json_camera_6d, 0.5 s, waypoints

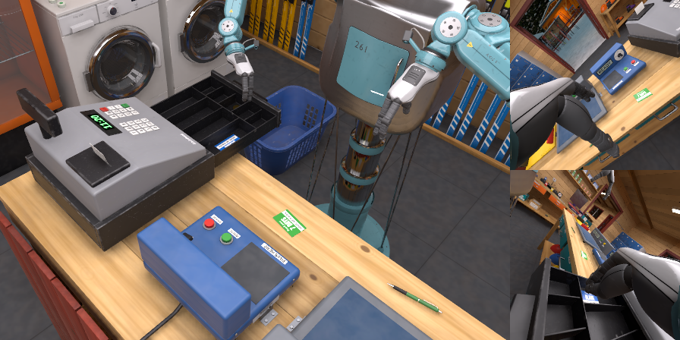R -26 -235 1499, 6 92 39, 26 37 -89, 0, tips 15 40 125, 21 51 126, 4 51 125. L 318 -114 1075, -4 71 71, 69 -49 53, 96, tips 15 12 123, 21 -106 124, 4 -106 125. Camera 1021, 4 -71 -70
{"right": {"position": [-0.026, -0.235, 1.499], "rotation": [0.964, -0.157, 0.215, 0.259, 0.366, -0.894], "gripper": 0.000, "thumb": [0.015, 0.040, 0.125], "index": [0.021, 0.051, 0.126], "middle": [0.004, 0.051, 0.125]}, "left": {"position": [0.318, -0.114, 1.075], "rotation": [-0.721, -0.508, 0.471, 0.692, -0.492, 0.528], "gripper": 0.096, "thumb": [0.015, 0.012, 0.123], "index": [0.021, -0.106, 0.124], "middle": [0.004, -0.106, 0.125]}}

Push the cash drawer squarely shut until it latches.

{"right": {"position": [-0.001, -0.282, 1.551], "rotation": [0.998, 0.064, -0.007, -0.031, 0.384, -0.923], "gripper": 0.000, "thumb": [0.015, 0.045, 0.123], "index": [0.021, 0.048, 0.125], "middle": [0.004, 0.049, 0.125]}, "left": {"position": [0.318, -0.114, 1.075], "rotation": [-0.721, -0.508, 0.471, 0.692, -0.492, 0.529], "gripper": 0.096, "thumb": [0.015, 0.012, 0.123], "index": [0.021, -0.106, 0.124], "middle": [0.004, -0.106, 0.125]}}
